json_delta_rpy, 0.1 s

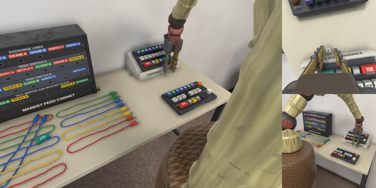R 695 -145 55, -1 0 -100, -11 99 0, 36. Base. Camera -57 274 570, 72 -24 -65, -29 -96 3

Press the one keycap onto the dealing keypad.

{"arm": {"position": {"x": 0.1, "y": 0.5, "z": -0.8}}}
